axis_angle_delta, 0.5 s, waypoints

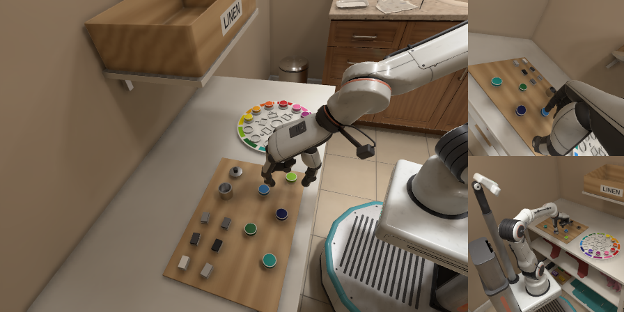R 433 264 884, 1 0 -100, 89 47 0, 42, tips 21 22 177, 21 110 178, 9 62 105, -14 57 94, -30 56 84. Camera 282 663 1438, 43 -54 -72, -85 -52 -11

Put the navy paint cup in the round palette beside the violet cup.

position: -1.2 6.4 -1.9; rotation: 0.13 0.06 0.99 7.5; gripper: 4.2; thumb: 0.0 0.0 0.0; index: 0.0 0.0 0.0; middle: 0.0 0.0 0.0; ring: 0.0 0.0 0.0; little: 0.0 0.0 0.0
